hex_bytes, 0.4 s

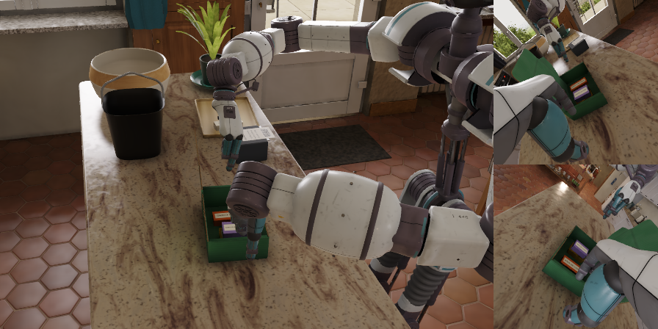R -28 811 1276, -11 99 -1, 17 0 -99, 36, tips 21 19 153, 21 97 155, 9 55 93. L 26 763 861, 0 100 -1, 22 -1 -98, 38, tips 21 -18 153, 22 -98 155, 9 -55 93. Base. Camera 938, 2 55 84, 100 -3 0

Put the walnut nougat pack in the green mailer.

89E3637DB7FB802790B25800800800800800800800800800800800800800800800AEA800800800800800800800800800800800800
